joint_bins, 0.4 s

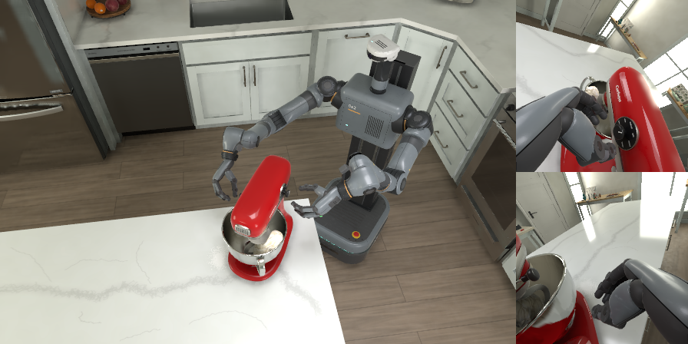R joints 61 38 -16 71 50 -73 70, 796 -227 1080, 26 69 -68, 85 -49 -17, 11, tips 17 33 124, 25 61 125, 6 61 125, -14 61 121. L joints 70 16 0 75 49 -84 82, 739 32 1203, 4 -94 -33, -90 -17 39, 43, tips 17 -17 123, 26 -76 125, 6 -76 124, -15 -76 121. Torso joints 572. Base. Camera 1445 397 2255, -52 -39 -76, -58 81 -2

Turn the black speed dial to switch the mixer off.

128 128 128 128 128 128 128 31 128 128 128 128 128 128 128 128 128 128 128 128 105 125 120 156 110 167 96 113 128 128 128 128 128 128 128 128 128 128 128 128 128 128 128 128
